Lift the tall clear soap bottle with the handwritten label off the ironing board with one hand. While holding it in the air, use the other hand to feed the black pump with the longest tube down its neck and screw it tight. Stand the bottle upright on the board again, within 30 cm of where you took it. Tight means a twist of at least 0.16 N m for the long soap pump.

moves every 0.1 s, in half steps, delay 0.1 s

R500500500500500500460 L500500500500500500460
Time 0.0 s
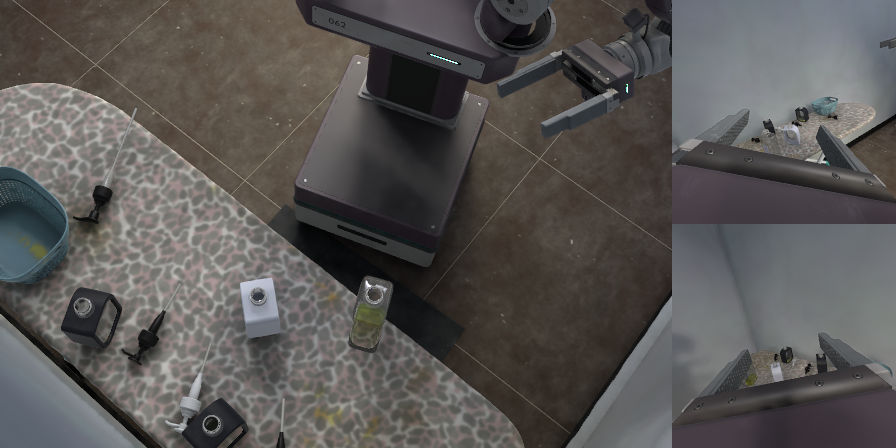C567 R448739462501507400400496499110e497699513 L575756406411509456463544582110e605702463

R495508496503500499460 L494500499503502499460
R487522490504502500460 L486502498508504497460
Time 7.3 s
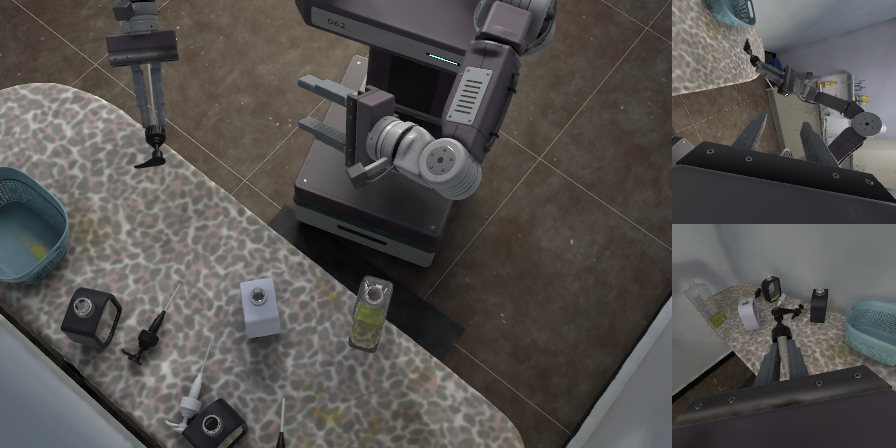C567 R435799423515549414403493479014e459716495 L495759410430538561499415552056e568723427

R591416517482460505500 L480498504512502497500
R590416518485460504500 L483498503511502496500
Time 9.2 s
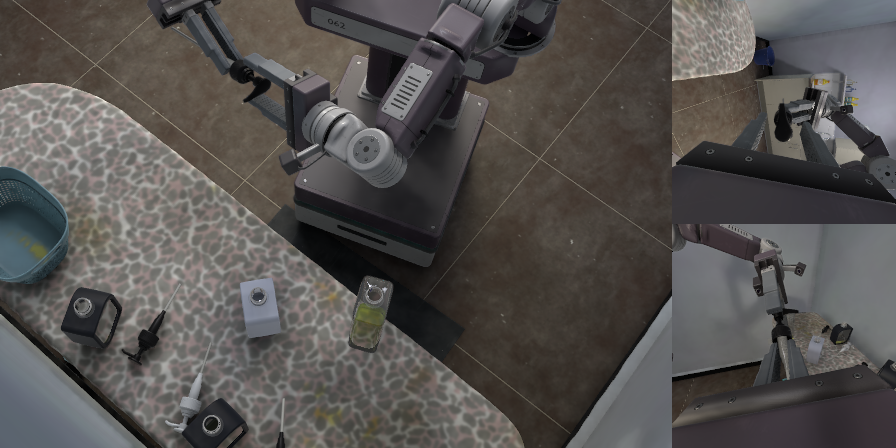C567 R468769431555535424426477437014e477705501 L474765425433532567497409541056e556728430

L489506515
L499500506
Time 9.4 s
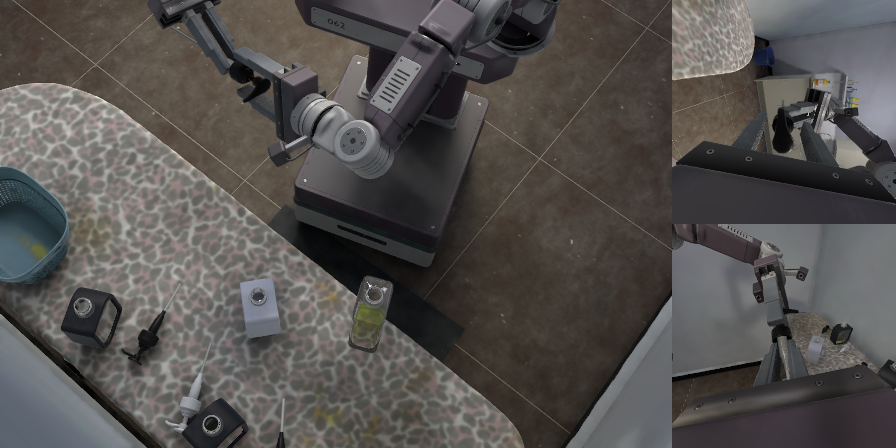C567 R468769431555534424426478437014e476705501 L471766428433532567497409541056e554727431

hold
L502498501500500500471
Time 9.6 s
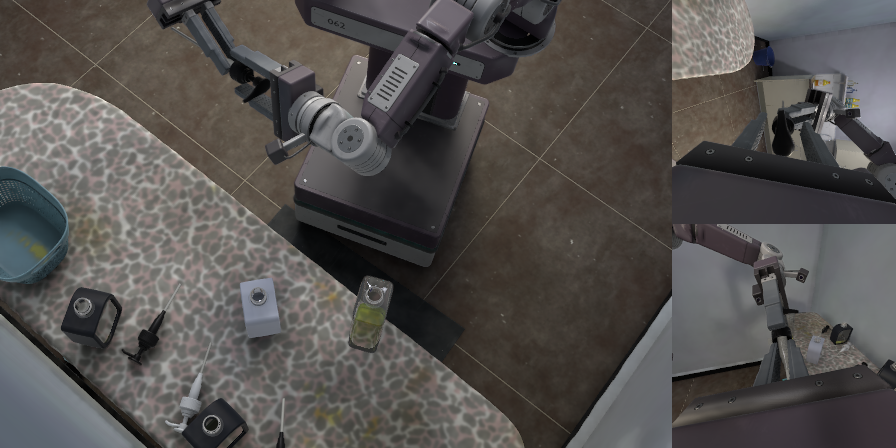C567 R468769430555534424426478437014e476705501 L470767429433532567497409541056e554727432

L502498501
hold
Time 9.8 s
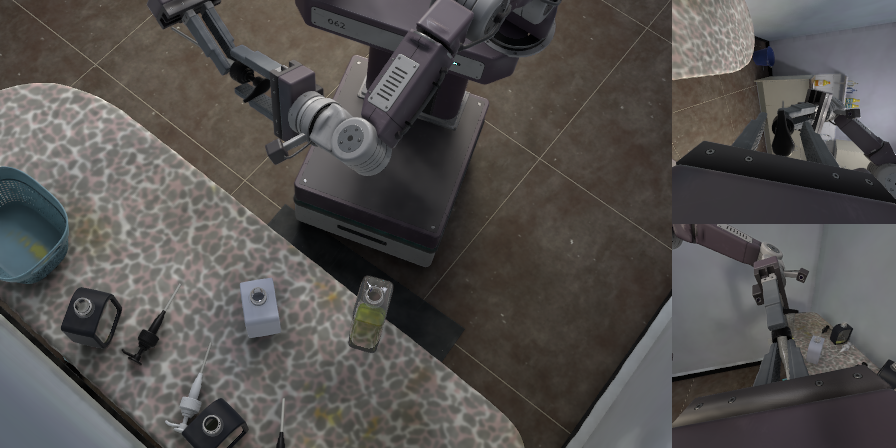C567 R468769431555535424426477437014e476705501 L470766429433532567497409541056e554727432

hold
hold
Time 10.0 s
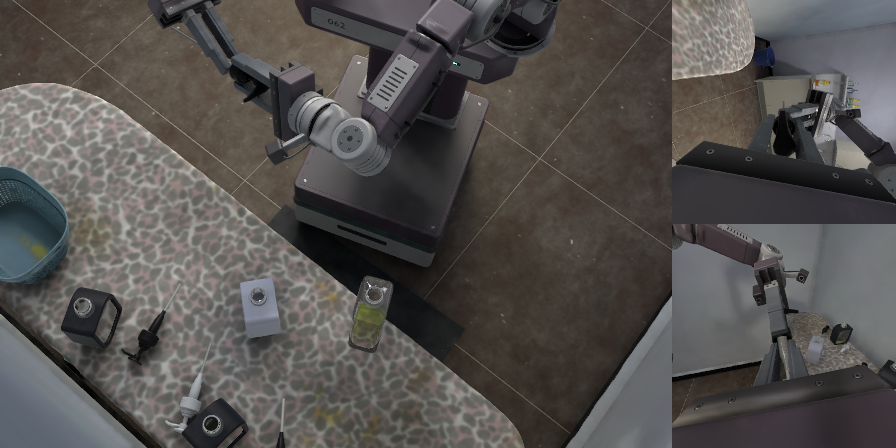C567 R468769431555534424426477437014e477705501 L470767429433533567496409541032e554727432

hold
L504498502500500500494
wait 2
R502500501500500500540
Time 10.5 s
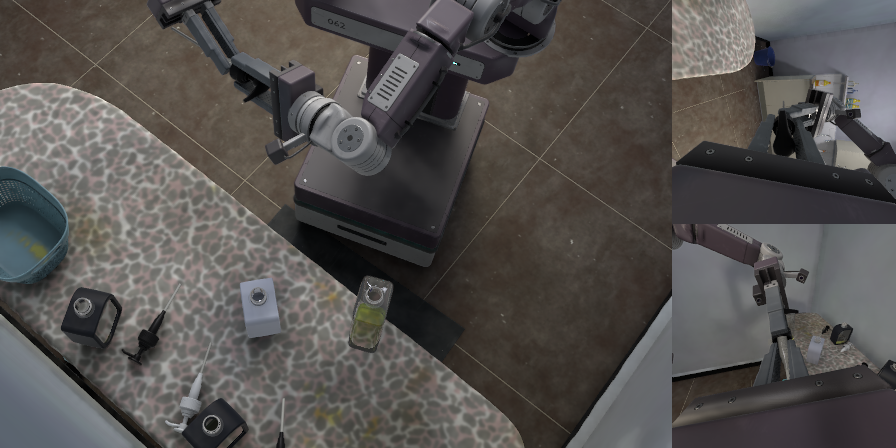C567 R468769431555534424426478437014e476705501 L470767429433533567496409541032e554727432

R502500501500500500540
R504498502500500500531
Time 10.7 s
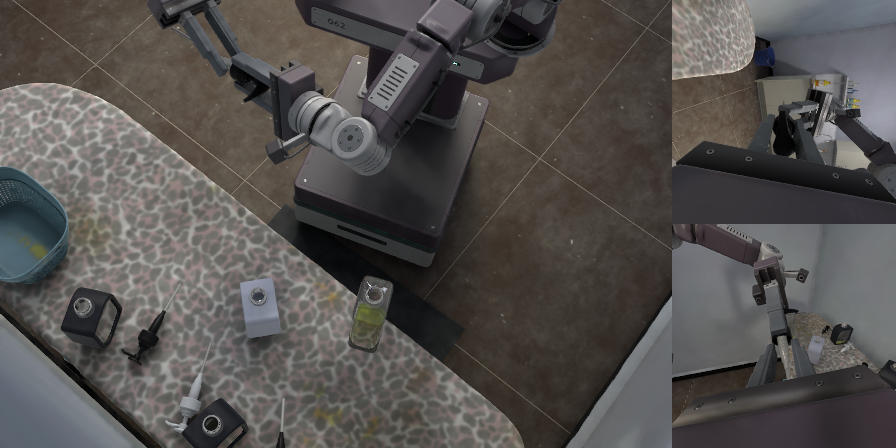C567 R468769431555534424426478437025e476705501 L470767429433533567496409541032e554727432

hold
L511496496498500499500
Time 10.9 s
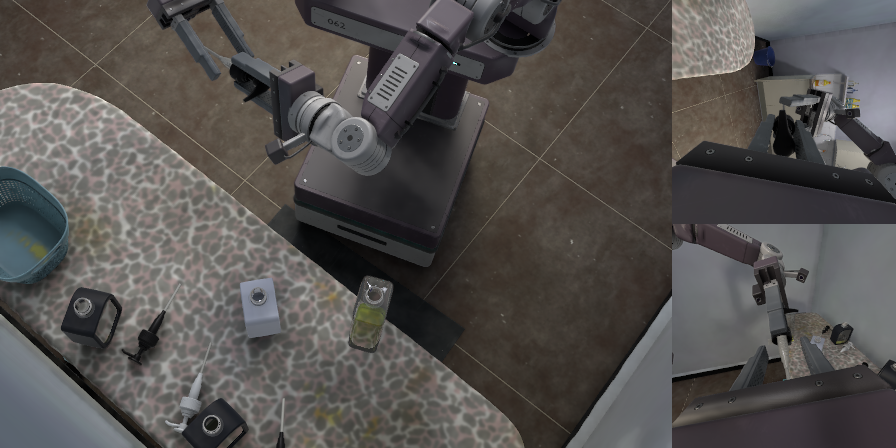C567 R468769431555534424426478437054e476705501 L470767429433533567496409541032e554727432

R502498501 L523490488494498495500
R500490504500500500522 L544484476487496490500
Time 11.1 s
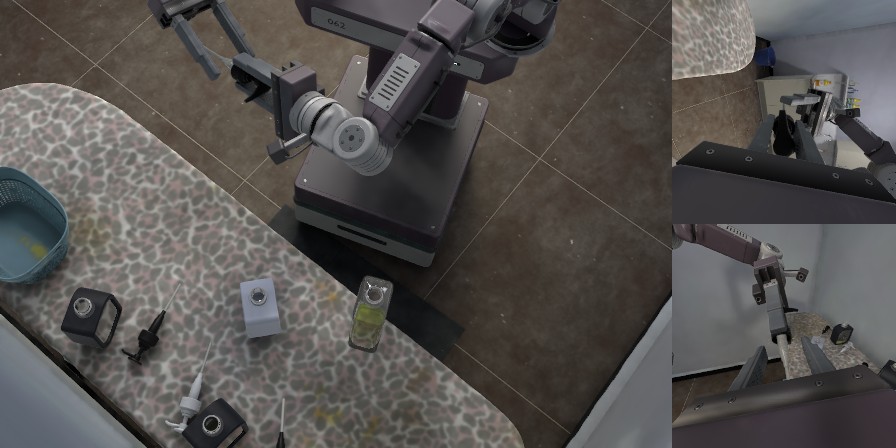C567 R468769431555534424426478437056e476705501 L472766428433534566495409542032e554727432

R499478513 L566478466482494486500
R501468513504502502500 L585472457478490481500
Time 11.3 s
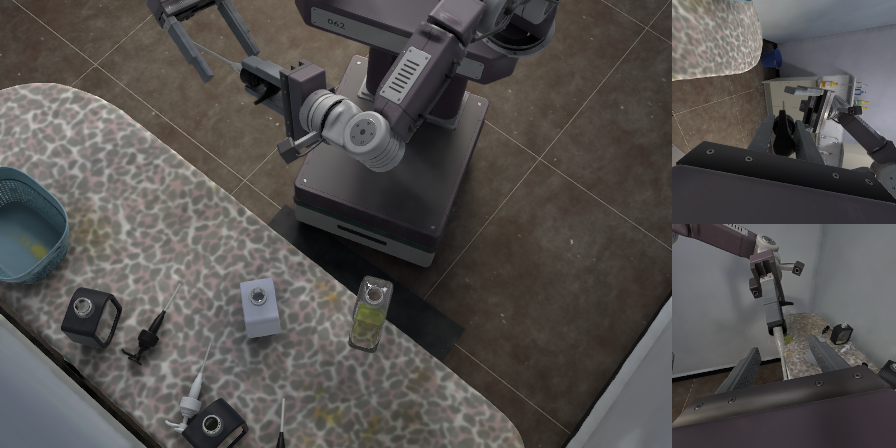C567 R468768431555534424426478437078e476705501 L475765426433538564492411545032e557724433

R506466507508506501500 L596470451475490478500
R520478485513512501500 L602468447474490475500
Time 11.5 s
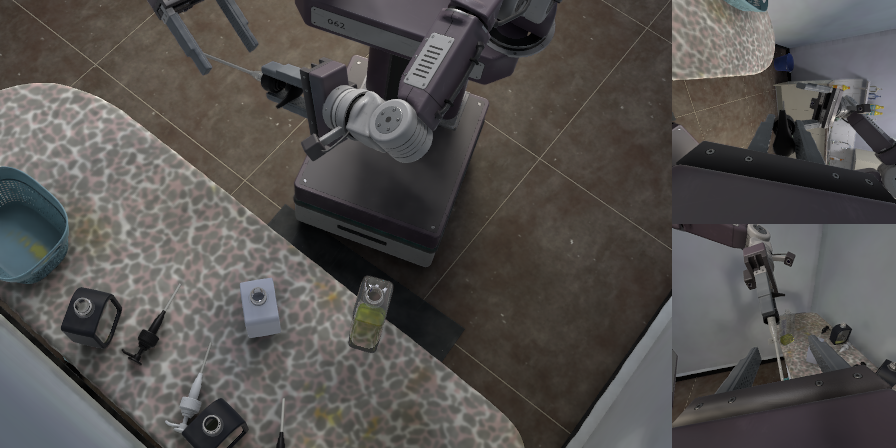C567 R468764432554536424425479437078e479704502 L485762420434549556483417553032e562719435

R536504453521518503500 L605468446472488474500
R550524428527524503500 L606468444469486475500
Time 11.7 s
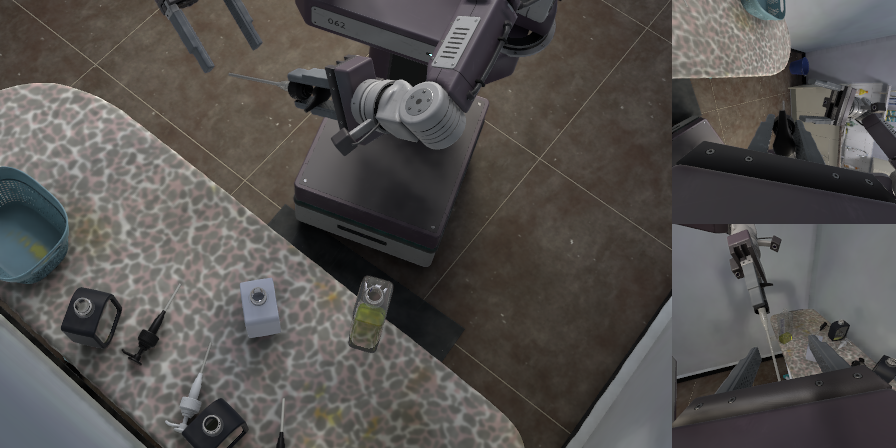C567 R470763430550540423422482440078e484702504 L496758415437560549474424559032e567715437

R556534418527528503500 L606468444471488476500
R558538419527530503500 L607466447472488474500
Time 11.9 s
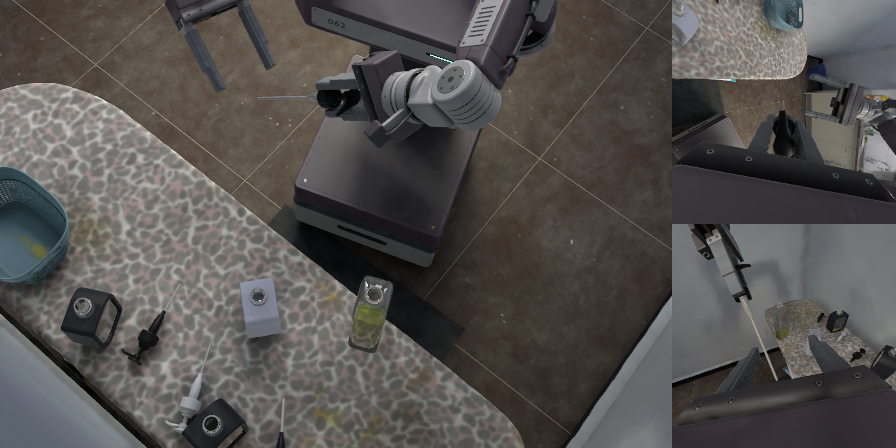C567 R476766421543549424417487445078e490701504 L507755409440570538464433566032e572711440

R560542419527530503500 L607466447472486474500
R562544420524532504500 L607466447470484474500
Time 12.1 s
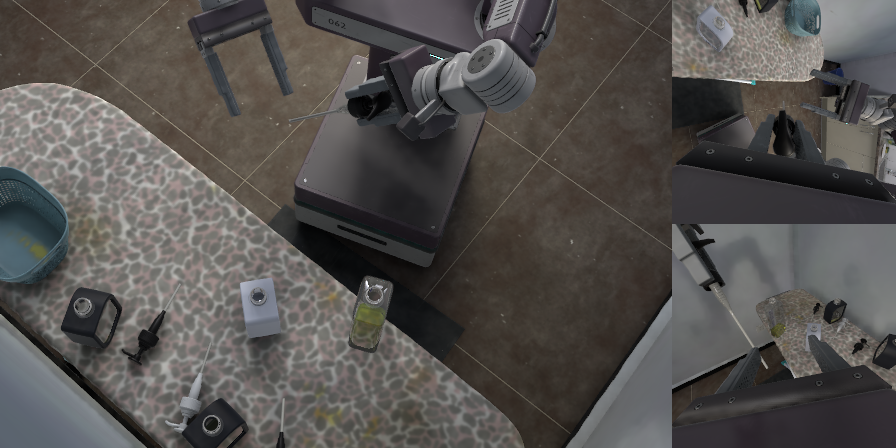C567 R482770413534556425412491453078e495700504 L518752403445578528456444570032e576709442

R561544422520534504500 L607464447470486474500
R563546423516534503500 L607462447472486474500
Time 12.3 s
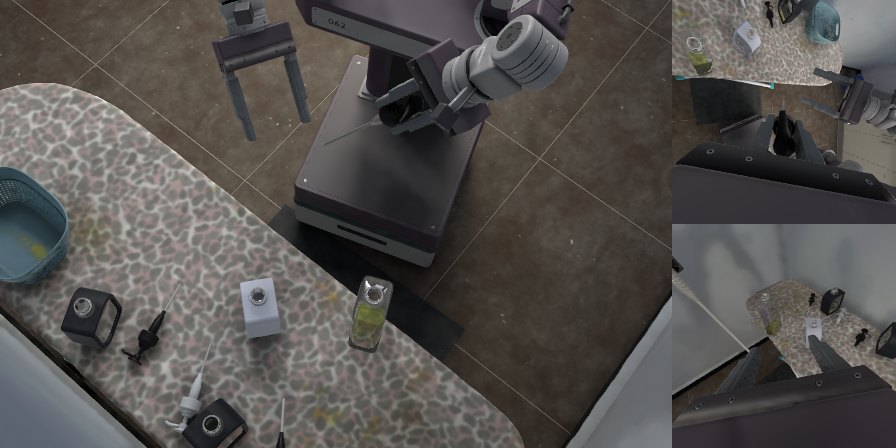C567 R488775404525563427407493463078e497700503 L529748397451585517447455572032e579708444

R564548426512534503500 L607464447472484474500
R565550424507534503500 L608464445472484474500
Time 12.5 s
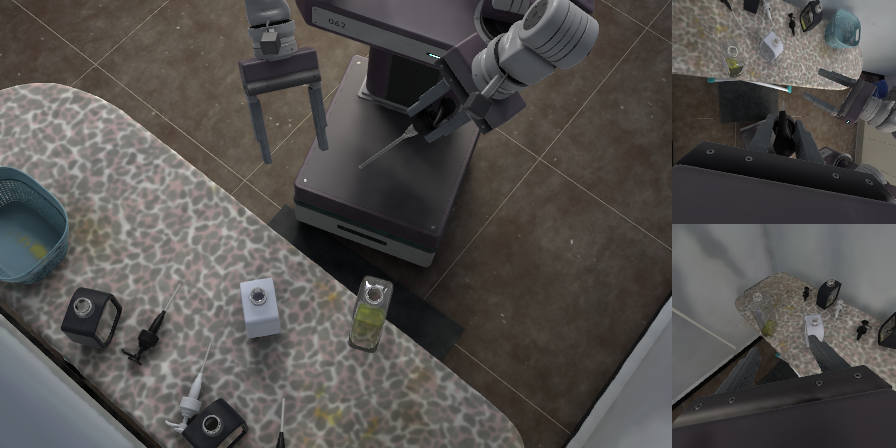C567 R493779398518567428404494471078e498700499 L537745393456589508442465573032e581707445

R566552426501534503500 L607462447470484474500
R562554434497532501500 L598462452474486475500
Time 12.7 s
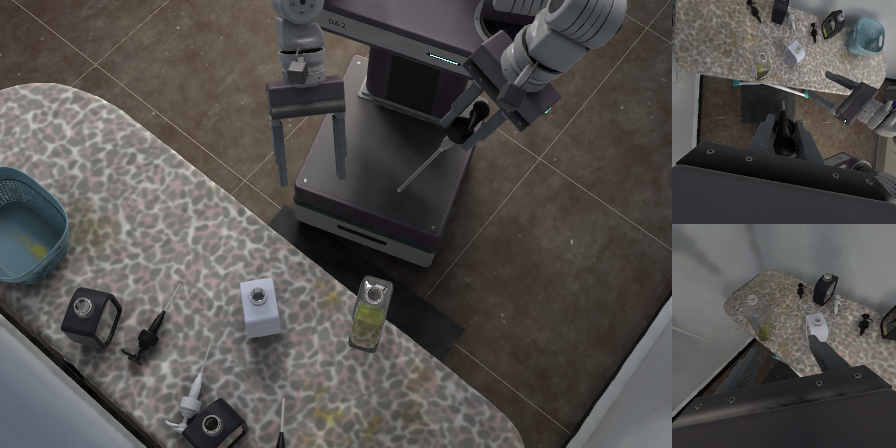C567 R501785388506569428401494486078e500702492 L551741386466594494433480572032e583707446

R557548442493528501500 L584466459477488479500
R553544445488524501500 L570472466482490481500
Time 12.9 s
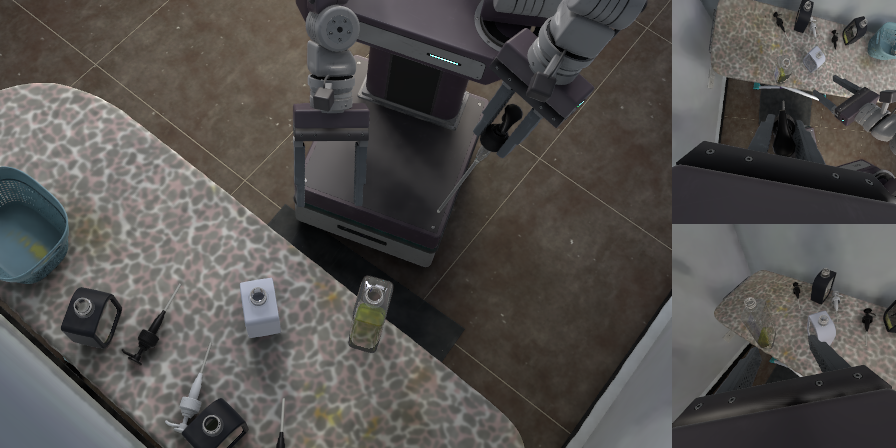C567 R507792382498569427400494497078e503705483 L561737381474595484429492570032e585707445

R557550442483524499500 L555476474485492485500
R560560439481526498500 L544482480488492488500
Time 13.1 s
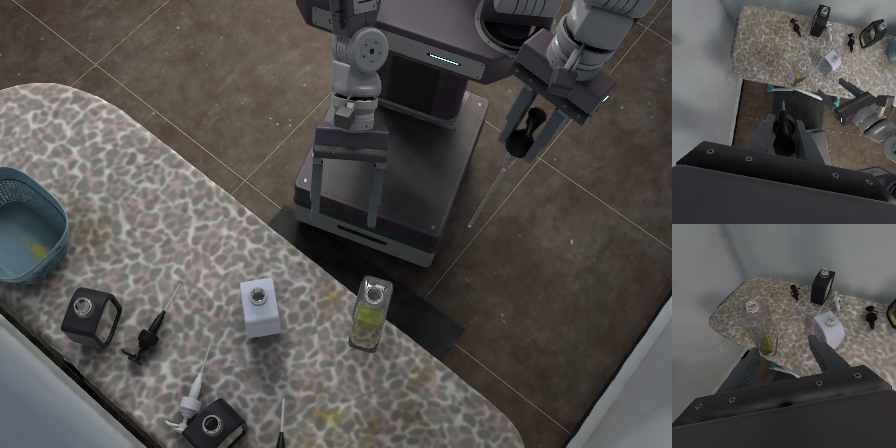C567 R513796376491566425400493506078e508709476 L568734378481595477426501567032e586707444

R559560441477524497500 L526488490
R552558451477520497500 L510494498497498497500
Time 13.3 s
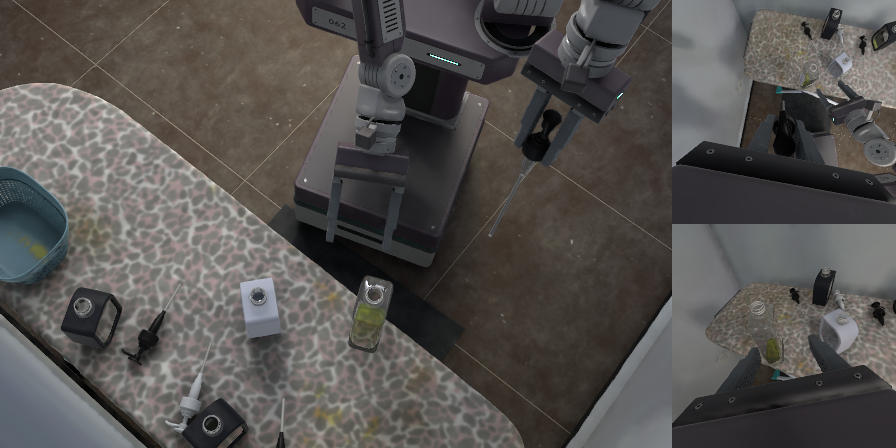C567 R519803369484561422401495516078e514715468 L573733376485595473425506565032e586708444

R542546464479514497500
R529534478484510497500
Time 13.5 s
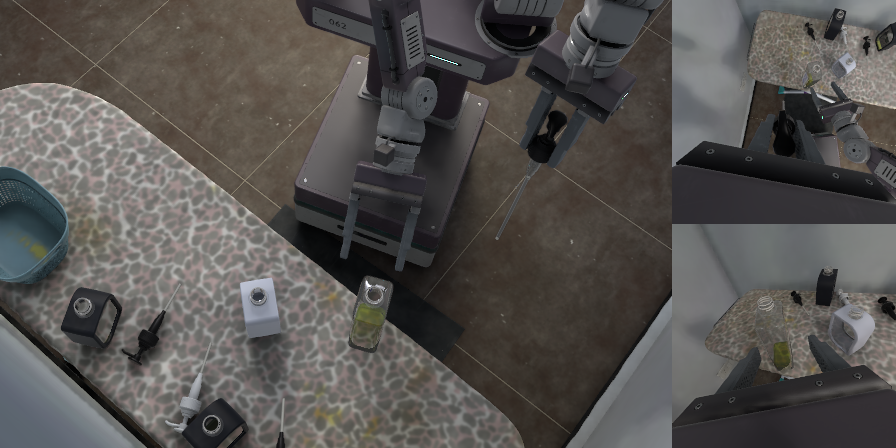C567 R524809364480555419403498523078e521723461 L573733375486595473424507565032e586708443

R515518491
R505506498496502500500
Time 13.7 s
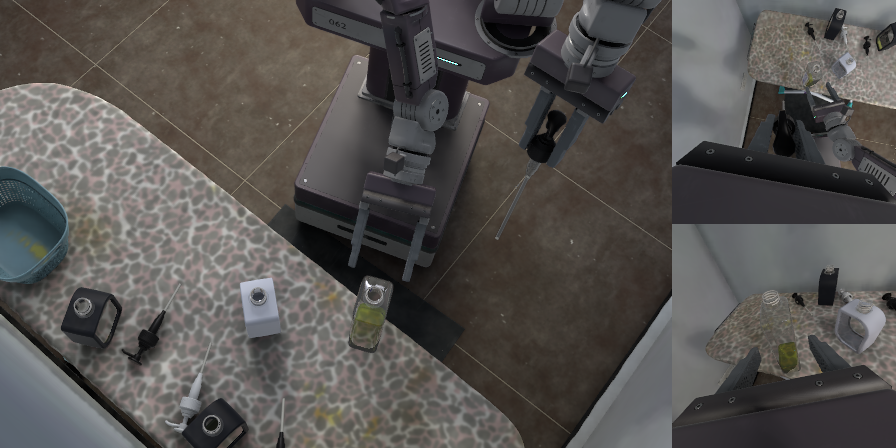C567 R527812362477551417404500526078e525729458 L573733375486595473424507565032e586708443

hold
R499500502500500500500
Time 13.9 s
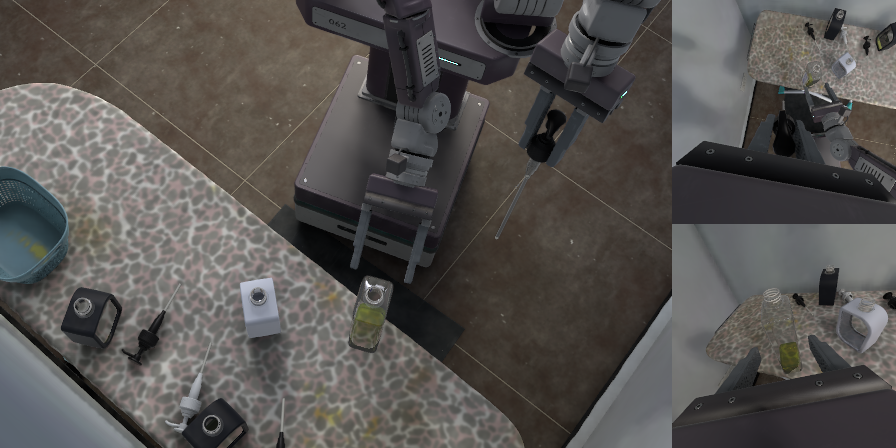C567 R527812362477550417404500527078e526730457 L573732376486595473424507565032e586708443

hold
hold
hold
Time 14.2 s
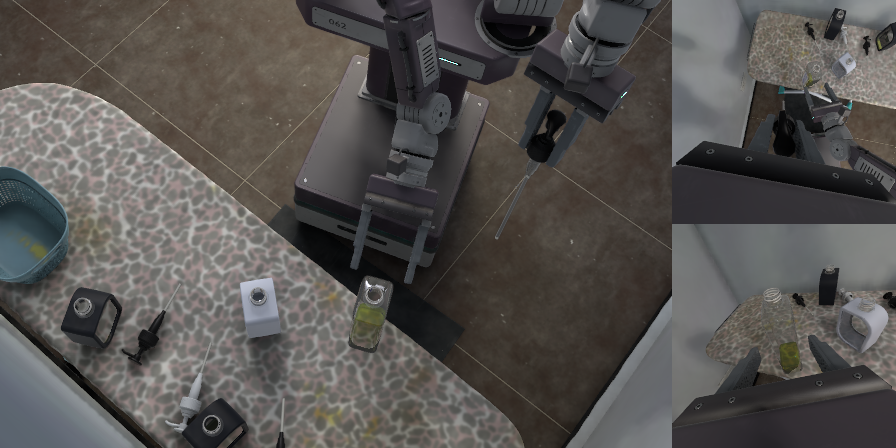C567 R527812362477550417404500527078e526730457 L573733375486595473424507565032e586708443

hold
R497498503 L496498505
hold
L496498505
